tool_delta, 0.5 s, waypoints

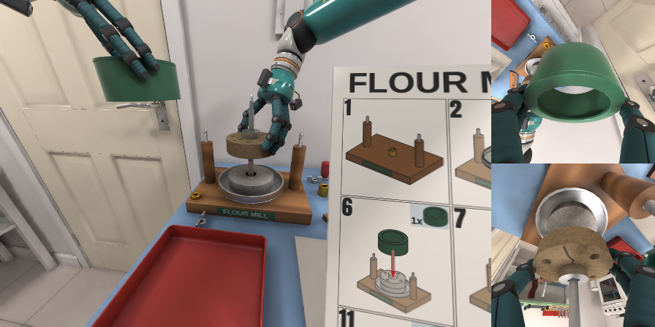R 18 99 356, -41 88 -25, 52 0 -85, 100, tips 0 -60 146, 12 57 147, -12 58 147. L -206 -38 354, 38 86 33, -66 0 75, 126, tips 0 73 145, 12 -69 147, -12 -70 147. Base. Head -14 24. Camera 1065, 0 41 91, 100 0 0

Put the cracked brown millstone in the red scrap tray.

R435501386498499499485t500540496i500467499m500467499 L506497499500500500485t500462506i500531504m500539504 B500500500
